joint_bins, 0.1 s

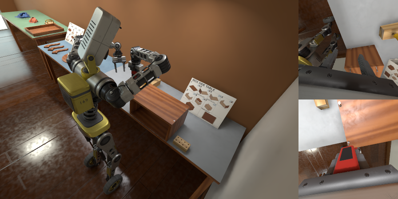R joints 120 16 -106 102 -64 78 75, 377 -10 1118, 2 0 -100, 8 -100 0, 42. L joints 99 60 -101 101 -67 80 103, 416 233 1041, -14 -32 -94, 91 -42 0, 60. Torso joints 485. Base. Camera -301 -732 1780, 58 48 -66, 70 -71 9

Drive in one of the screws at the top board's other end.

128 129 128 130 128 128 129 74 128 128 128 128 128 128 128 140 128 128 128 128
